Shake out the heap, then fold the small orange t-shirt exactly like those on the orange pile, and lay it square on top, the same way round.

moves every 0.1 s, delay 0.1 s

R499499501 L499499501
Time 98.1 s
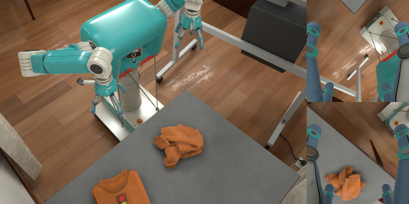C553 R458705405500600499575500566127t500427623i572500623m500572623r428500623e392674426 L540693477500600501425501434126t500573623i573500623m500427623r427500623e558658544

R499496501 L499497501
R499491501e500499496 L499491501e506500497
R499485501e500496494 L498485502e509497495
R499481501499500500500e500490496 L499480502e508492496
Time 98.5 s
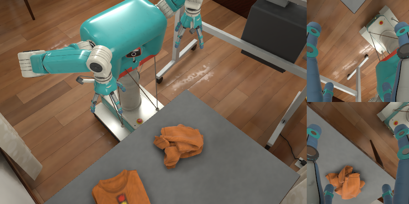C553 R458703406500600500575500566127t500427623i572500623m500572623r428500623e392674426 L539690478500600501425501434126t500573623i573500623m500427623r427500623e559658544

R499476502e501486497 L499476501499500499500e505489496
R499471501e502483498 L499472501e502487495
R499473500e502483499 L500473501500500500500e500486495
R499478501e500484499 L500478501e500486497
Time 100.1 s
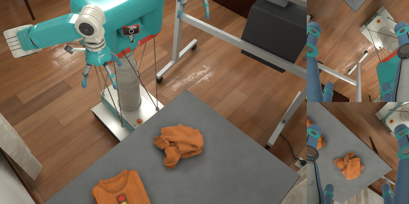C553 R457666406500600499575501566127t500427623i572500623m500572623r428500623e394646423 L539654478500600500425501434126t500573623i573500623m500427623r427500623e561632539

R500482500e501487497 L500483500e502487497
R500487500e500489497 L500487500e504489497
Re500496496 Le504496497
L499498501501500501500
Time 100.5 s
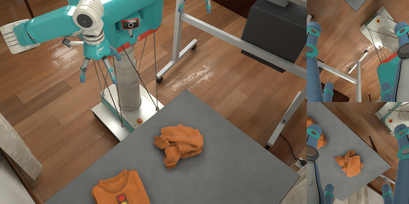C553 R458660405500600499575501566127t500427623i572500623m500572623r428500623e395640422 L540648477501600500425501434126t500573623i573500623m500427623r427500623e561627538

hold
L500498501500500500500
hold
hold
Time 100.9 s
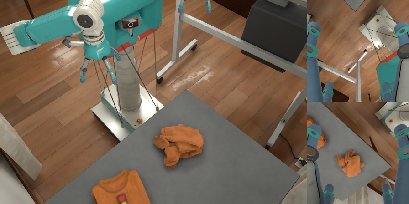C553 R458661405500600499575501566127t500427623i572500623m500572623r428500623e395640422 L540648477500600501425501434126t500573623i573500623m500427623r427500623e562627537

R502499502 L500500501500497500500
R504501503 L502502502500492500500e500494507
R506502504e502497501 L503504502500489500500e500491511
R506503505e502495502 L503504503500488500500e500491511
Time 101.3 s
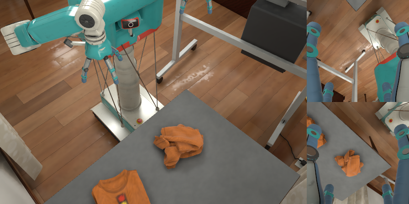C553 R459661406500600499575501566127t500427623i572500623m500572623r428500623e395640422 L541649478500600501430501428126t500573623i573500623m500427623r427500623e562626538

R507503505 L503506503500488500500e500492510
R507503504 L503506503499488500500e499492511
R507503504501500500500 L504506502499487500500e500495509
R508503505 L504505503500486500500e502498506
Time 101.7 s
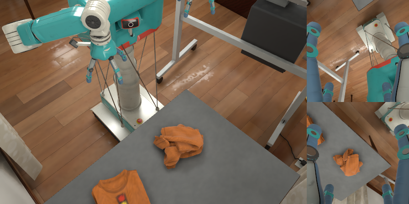C553 R462663407500600499575501566127t500427623i572500623m500572623r428500623e397639422 L542652478500600501444500417126t500573623i573500623m500427623r427500623e562623543

R508504506 L504506503500486500500
R508504506 L504507503500486500500
R509504505 L505507503500485500500
R509504505 L504507503500485500500
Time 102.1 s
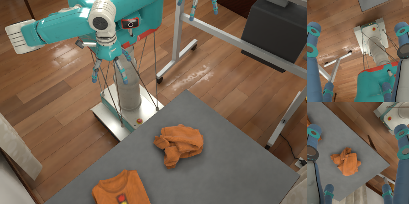C553 R466666410500600500575500566127t500427623i572500623m500572623r428500623e399639421 L544656479500600501464501407126t500573623i573500623m500427623r427500623e563622546

R509504506 L504508503500484500500
R509504506 L505508503500484500500
R509504505 L505508503500484500500
R510505505 L505508503500484500500
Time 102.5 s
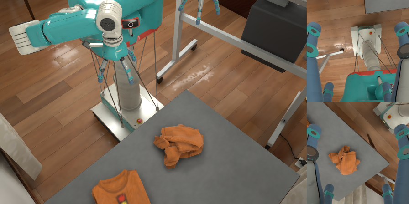C553 R470668412500600500575500566127t500427623i572500623m500572623r428500623e402639420 L547660480500600501487501401126t500573623i573500623m500427623r427500623e565623548

R510505506 L505508503500484500500
R510505506 L505508504500483500500
R509505506 L505508504500483500500
R509505506 L505508503500483500500e501497506
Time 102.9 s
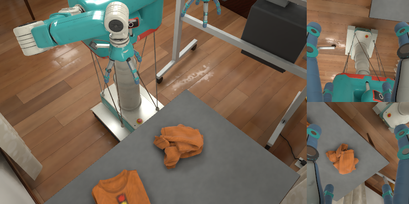C553 R475671414500600500575500566127t500427623i572500623m500572623r428500623e406639420 L549664482499600501512501401126t500573623i573500623m500427623r427500623e567623550

R510504506 L504508503500483499500
R510504506 L504508503500483499500
R510505506 L505508503499484500500
R510505506 L506508503499484500500
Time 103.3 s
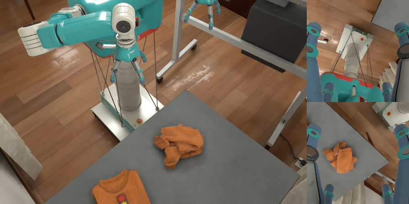C553 R480673416500600500575500566127t500427623i572500623m500572623r428500623e409640419 L551668483500600501537501407126t500573623i573500623m500427623r427500623e568622552

R509505506 L505508504500484500500
R509504505 L505508504500484500500
R509504505 L504507503500484500500
R509505506 L504507503500484500500
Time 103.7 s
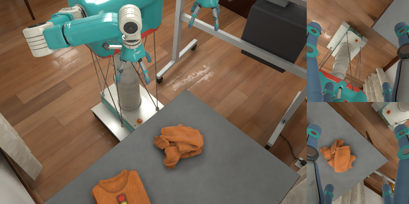C553 R484676418500600500575500566127t500427623i572500623m500572623r428500623e413640419 L554673484500600500559500419126t500573623i573500623m500427623r427500623e569622554

R509505506 L504507503500485500500
R509504505 L504507503500485500500
R508503505 L505507503500486500500
R508504505 L504507502500486500500
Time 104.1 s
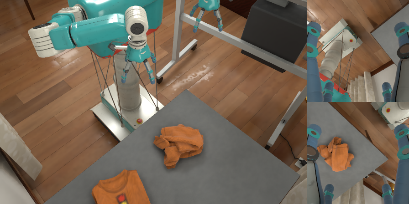C553 R488679420500600500575500566127t500427623i572500623m500572623r428500623e417640419 L556676485500600501576501435126t500573623i573500623m500427623r427500623e570623555

R508504505 L504507503500486500500
R507503505501501499500 L504506503500487500500
R507503505 L504505502500488500500
R507503504500500500500 L503505502500488500500
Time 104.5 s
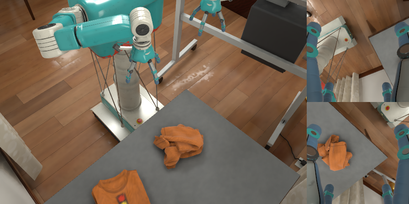C553 R492681422500600501576499565127t500427623i572500623m500572623r428500623e420641419 L558680486500600501587501451126t500573623i573500623m500427623r427500623e570623557

R506503504 L503505503500488500500
R506502504 L503505503500489500500
R504501503 L501503502500493499500
hold
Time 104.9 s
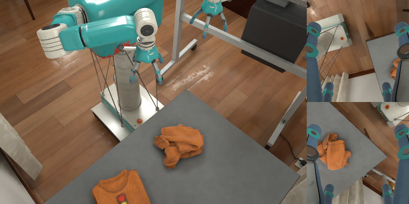C553 R495683423500600500576500565127t500427623i572500623m500572623r428500623e423641419 L560682486500600501594500467126t500573623i573500623m500427623r427500623e571623557

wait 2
L500499501
hold
R499498501
R499497502 L499498501
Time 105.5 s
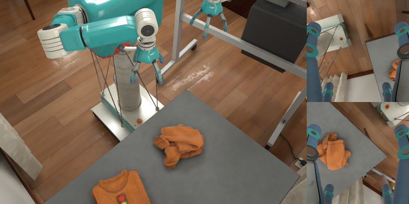C553 R495683423500600500576500565127t500427623i572500623m500572623r428500623e423642419 L560683486501600501595500467126t500573623i573500623m500427623r427500623e571623557

hold
R499498501
L499498501
hold
B500500499
B500500492
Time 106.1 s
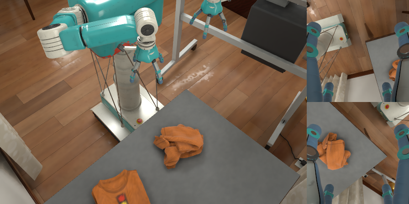C553 R495682424500600500576500565127t500427623i572500623m500572623r428500623e423641419 L560682486501600501595500467126t500573623i573500623m500427623r427500623e571623557

B500500481
R498498501 B500500467
B500499456
L499499500 B500497447
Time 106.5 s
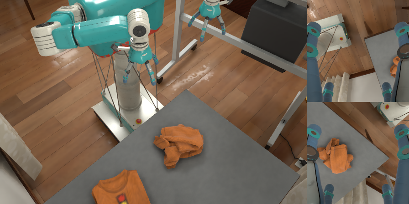C553 R487682422500600500580500560127t500427623i572500623m500572623r428500623e417641421 L556682480501600501592500461126t500573623i573500623m500427623r427500623e572623552

R500500499 L500499499 B500495439
R499500499 L499499499 B500494432
B500491428
L499499500 B501488427
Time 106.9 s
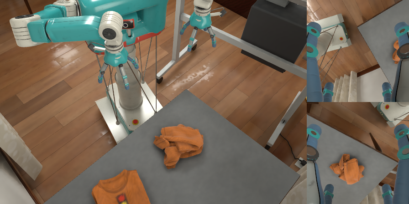C553 R466682419500600500590500544127t500427623i572500623m500572623r428500623e398641431 L544682464501600501583500444126t500573623i573500623m500427623r427500623e573623532

B501486426
R499499500 B501484428
L500498501 B502481428
B503478432
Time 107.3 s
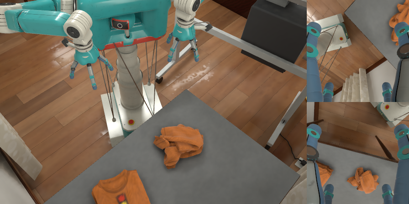C553 R440682422500600500597500523127t500427623i572500623m500572623r428500623e377642448 L527682448501600500569500427126t500573623i573500623m500427623r427500623e571623508

B503476443
R501499500 B503474455
B503472464
L500499501 B503471475
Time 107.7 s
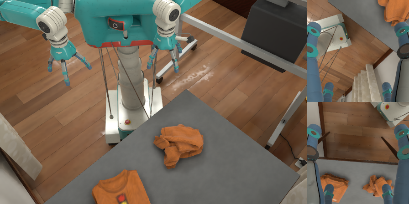C553 R421682427500600500600500505127t500427623i572500623m500572623r428500623e362641466 L511682437501600500555500416126t500573623i573500623m500427623r427500623e564623487

B502469484
R501498501 B503469494
B508468497
L500498501 B519468504
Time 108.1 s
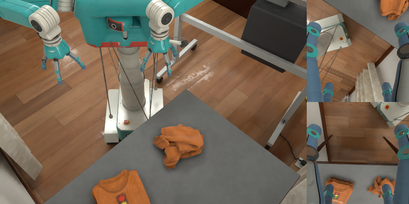C553 R416682428500600500600500500127t500427623i572500623m500572623r428500623e359641471 L506682433501600500550500413126t500573623i573500623m500427623r427500623e561623480

R500501497 B531468515
B540469519
B549470521
B557471522
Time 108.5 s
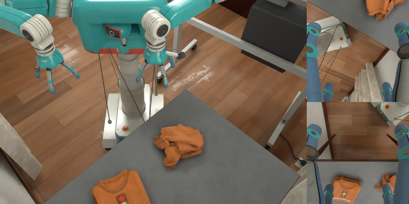C553 R413683414500600500600500497127t500427623i572500623m500572623r428500623e356641462 L503683417501600500548500412126t500573623i573500623m500427623r427500623e559623465

B562472522
L501500499 B565473522
B565474522
R500498502 B564475522
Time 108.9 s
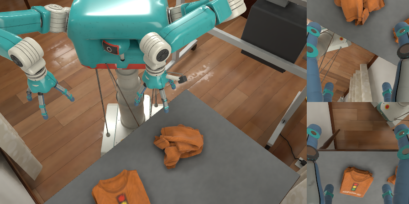C553 R412682388500600500600500497127t500427623i572500623m500572623r428500623e356641436 L502683390501600500548500412126t500573623i573500623m500427623r427500623e558623439

B560476523
B552477523
B544478523
B534478523
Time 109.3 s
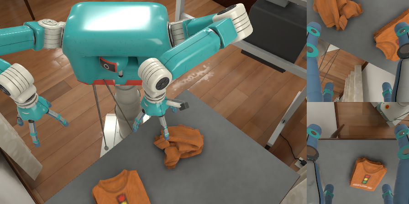C553 R411683364500600500600500497127t500427623i572500623m500572623r428500623e355641412 L502683367501600501548500412126t500573623i573500623m500427623r427500623e558623414

B522478524
hold
hold
hold
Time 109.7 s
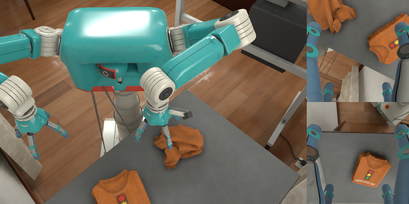C553 R415682355500600500600500501127t500427623i572500623m500572623r428500623e356641400 L505682362501600500551500414126t500573623i573500623m500427623r427500623e559623407

hold
hold
hold
hold
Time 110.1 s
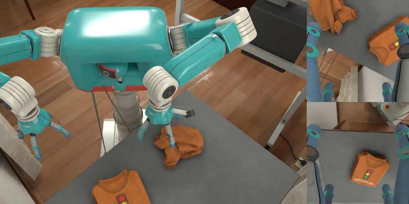C553 R415682355500600500600500501127t500427623i572500623m500572623r428500623e357641398 L505682362501600500551500414126t500573623i573500623m500427623r427500623e560623409

hold
hold
hold
B500500502
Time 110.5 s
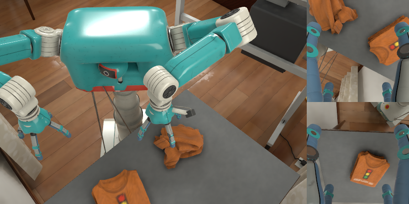C553 R415682355500600500600500501127t500427623i572500623m500572623r428500623e357641398 L505682362501600500551500414126t500573623i573500623m500427623r427500623e560623409

B500500512
B500500528
L501498502 B500501545
R502498501 B501502552
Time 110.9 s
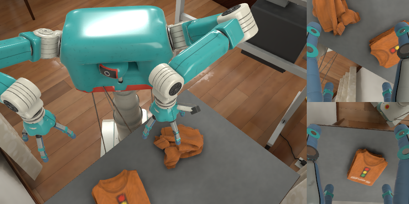C553 R421682353500600500600500507127t500427623i572500623m500572623r428500623e360641394 L511682365501600500556500417126t500573623i573500623m500427623r427500623e561623413

R501499499 L501500500 B501504552
B501505544
L500498501 B501507527
B498509514
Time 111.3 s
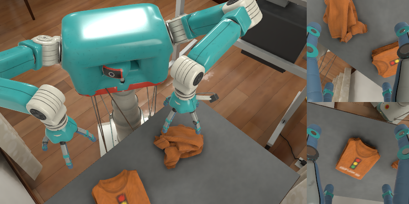C553 R437682348500600500598500521127t500427623i572500623m500572623r428500623e371641379 L524683372501600500567500426126t500573623i573500623m500427623r427500623e567623428

B488509518
B477509536
B470507560
R502498503 L501498503 B469507570
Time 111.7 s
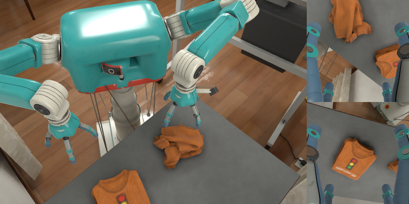C553 R438682353500600500597500524127t500427623i572500623m500572623r428500623e371641382 L524682380501600501569500428126t500573623i573500623m500427623r427500623e567623435

R502500499 B475509563
B485510548
hold
R500499499
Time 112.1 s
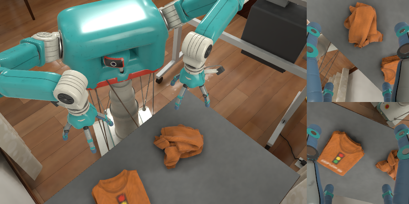C553 R450682359500600500594500535127t500427623i572500623m500572623r428500623e380641380 L533682396501600500577500436126t500573623i573500623m500427623r427500623e568623457

R498499500 L498499499
R496498502
hold
hold
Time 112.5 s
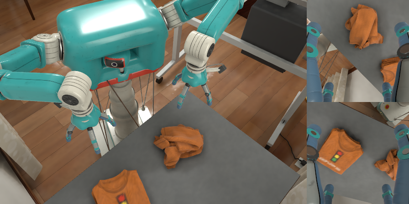C553 R451682359500600500593500536127t500427623i572500623m500572623r428500623e382641378 L533682396501600501578500437126t500573623i573500623m500427623r427500623e568623459

hold
hold
hold
B500500501
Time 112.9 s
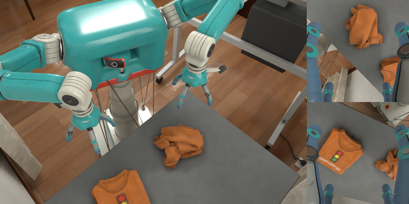C553 R451682359500600500593500536127t500427623i572500623m500572623r428500623e382641378 L534682396501600501578500437126t500573623i573500623m500427623r427500623e568623459

B500500508
B498500522
B497500539
R500497504 L500497504 B497502551
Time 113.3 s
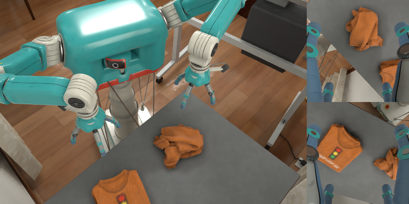C553 R457682357500600500592500540127t500427623i572500623m500572623r428500623e385641375 L537682399501600501581500441126t500573623i573500623m500427623r427500623e569623462

R502499500 L501499501 B498504561
B498505567
B498507566
B499510559
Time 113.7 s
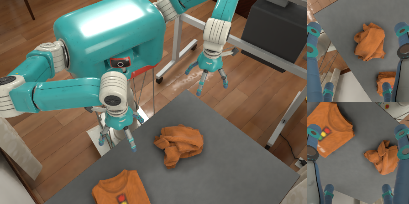C553 R478682359500600500583500556127t500427623i572500623m500572623r428500623e403641364 L550682414501600501590500457126t500573623i573500623m500427623r427500623e569623481

B499512547
B498514532
B498516516
R496498501 L497498500
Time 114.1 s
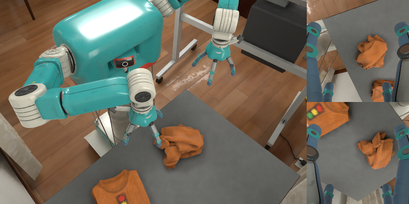C553 R493683361500600500575500566127t500427623i572500623m500572623r428500623e420641356 L557683425500600501595500468126t500573623i573500623m500427623r427500623e567623496

hold
R499498501 L500498501
hold
hold
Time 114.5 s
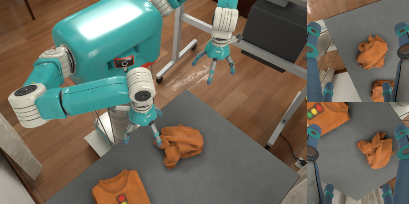C553 R492682361500600500575500566127t500427623i572500623m500572623r428500623e420641356 L556682425500600501595500468126t500573623i573500623m500427623r427500623e567623497

L499499501
hold
hold
hold
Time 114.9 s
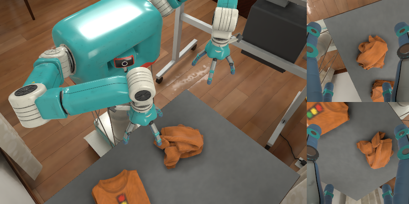C553 R492682362500600500575500566127t500427623i572500623m500572623r428500623e420641356 L556682426501600501595500469126t500573623i573500623m500427623r427500623e566623497

B500500500
Ri503500499r497500499
Ri510500495r490500495
Ri517500491r483500491
